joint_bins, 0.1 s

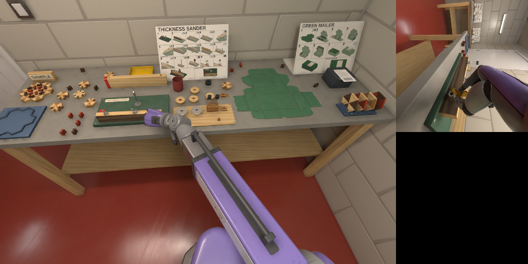R joints -48 84 73 48 -29 -112, 500 585 73, 67 39 -63, -40 90 14, 0, tips 16 36 121, 16 62 122, 7 32 71, -8 29 65, -17 31 57. Torso joints 598. Base. Camera 25 198 730, 57 20 -80, 33 -94 0

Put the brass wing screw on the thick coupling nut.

128 128 128 128 128 128 0 127 124 129 127 132 129 128 128 128 128 128 128 128 128 128 128 128 128 128
